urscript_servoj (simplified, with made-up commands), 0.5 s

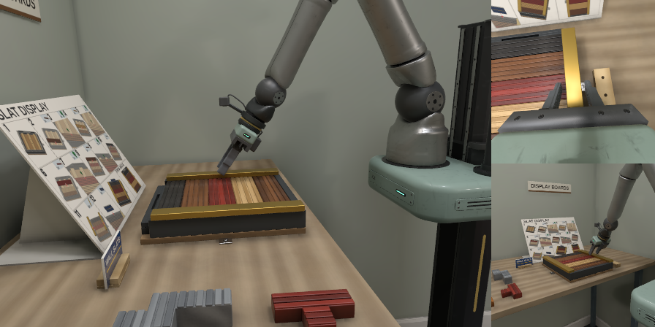R joints -7 24 -12 129 -30 -9 -149, 550 -26 924, 57 -2 -82, -5 -100 0, 44. Torso joints 527. Base. Camera 598 884 1150, -11 -97 -23, -99 12 -3
servoj([-0.1248, 0.4164, -0.2023, 2.2592, -0.5171, -0.1553, -2.5929])
rq_move(152)
set_torso([0.527])
set_base([0.000, 0.000, 0.0000])

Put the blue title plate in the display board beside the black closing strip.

servoj([-0.6032, 0.4397, -0.6188, 2.1607, -0.2301, 0.0649, -2.4446])
rq_move(166)
